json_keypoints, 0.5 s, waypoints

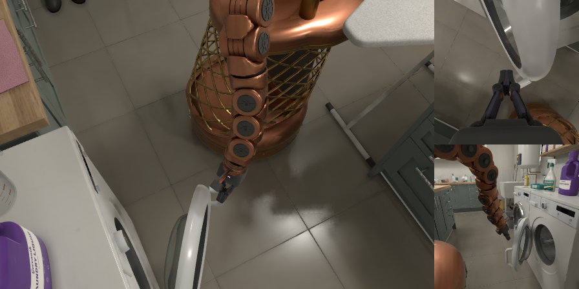R 406 521 572, 39 23 -89, 50 -86 0, 0. Camera 592 853 1673, -20 -40 -89, -89 45 0
{"arm": {"points": [358.7, 493.5, 678.9, 400.9, 529.2, 572.0, 410.9, 511.9, 572.0]}}

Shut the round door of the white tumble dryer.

{"arm": {"points": [361.4, 494.7, 673.7, 403.4, 530.7, 566.7, 413.7, 513.0, 566.7]}}
